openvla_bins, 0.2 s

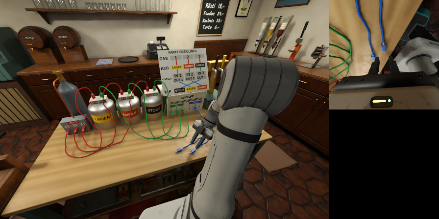R 166 188 631, -41 87 29, 57 49 -66, 27. Base. Camera 1396, 0 -80 -60

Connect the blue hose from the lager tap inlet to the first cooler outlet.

128 129 129 128 128 128 62 128 128 128
